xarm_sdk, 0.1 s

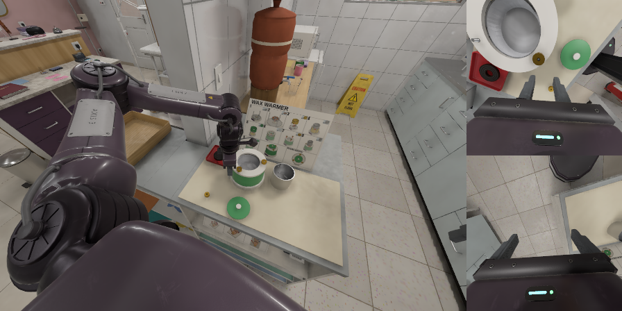R 458 -353 336, 0 0 -100, 0 100 0, 110. L 448 277 162, 0 0 -100, -82 -57 0, 36. Base. Head 34 48. Camera 122 43 693, 56 37 -74, 55 -83 0
right.set_servo_cartesian([458.1, -353.1, 336.0, -179.9, 0.0, -180.0])
right.set_gripper_position(850)
left.set_servo_cartesian([447.5, 277.5, 162.3, -179.9, 0.1, -55.1])
left.set_gripper_position(281)
base.move(0.0, 0.0, 0.0)
head.move(33.6, 48.0)

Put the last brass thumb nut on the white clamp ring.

right.set_servo_cartesian([458.3, -352.7, 336.1, -179.9, 0.0, -180.0])
left.set_servo_cartesian([423.5, 294.4, 148.7, -180.0, -0.1, -30.8])
base.move(-0.1, 0.0, 0.0)
